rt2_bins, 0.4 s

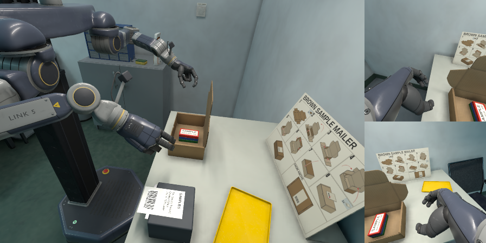R 434 -209 966, 32 56 -77, 87 -49 0, 51, tips 15 14 125, 24 80 125, 6 80 125, -10 40 66, -21 39 59. L 475 236 966, 32 -56 -76, -87 -50 0, 42, tips 15 -18 124, 24 -75 125, 6 -75 125, -10 -40 67, -22 -39 59. Base. Camera 527 -619 1319, -7 82 -56, 99 13 6

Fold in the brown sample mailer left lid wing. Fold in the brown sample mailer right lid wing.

0 144 122 129 135 126 139 138 128 132 128 128 124 128 128 123 128 128 128 128 128 128 128 135 130 128 120 125 117 162 128 124 128 128 131 128 128 132 128 128 128 128 128 128 128 128 128 128
